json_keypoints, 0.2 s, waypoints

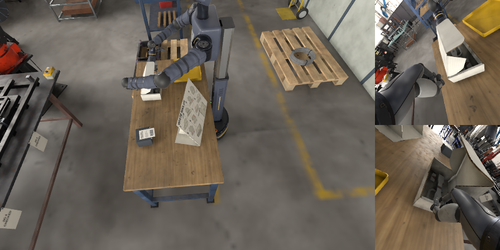R 471 -135 82, 0 0 -100, 23 97 0, 0, tips 34 65 102, 21 42 64, 6 40 64, -10 38 59, -22 38 55. L 579 207 201, 0 1 -100, -15 99 1, 0, tips 35 -65 102, 20 -42 64, 5 -40 64, -10 -37 59, -22 -38 54. Base. Camera 185 1219 1280, 2 -53 -85, -100 6 -6
{"right": {"points": [471.1, -135.4, 201.6, 468.7, -144.9, 81.6, 473.4, -125.4, 81.6], "thumb": [34.4, 64.6, 101.9], "index": [20.6, 41.7, 63.7], "middle": [5.9, 40.1, 63.5], "ring": [-10.1, 37.7, 59.0], "little": [-21.8, 37.7, 54.7]}, "left": {"points": [579.1, 206.1, 321.2, 577.3, 216.6, 201.3, 580.4, 196.8, 201.2], "thumb": [34.5, -64.7, 102.3], "index": [20.3, -41.6, 63.6], "middle": [5.2, -39.9, 63.7], "ring": [-9.6, -37.3, 59.2], "little": [-21.6, -37.9, 54.3]}, "base": [0.0, 0.0, 0.000]}

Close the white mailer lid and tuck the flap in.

{"right": {"points": [471.0, -134.6, 201.7, 468.7, -144.4, 81.7, 473.3, -125.0, 81.6], "thumb": [34.2, 65.5, 101.6], "index": [20.6, 41.4, 63.7], "middle": [4.9, 41.1, 63.5], "ring": [-10.2, 37.8, 58.9], "little": [-21.3, 37.3, 54.5]}, "left": {"points": [572.1, 151.0, 318.4, 570.3, 161.4, 198.4, 573.3, 141.6, 198.3], "thumb": [33.8, -64.7, 102.3], "index": [20.4, -41.5, 64.0], "middle": [5.1, -39.9, 63.5], "ring": [-9.7, -37.3, 59.1], "little": [-21.4, -37.4, 55.1]}}
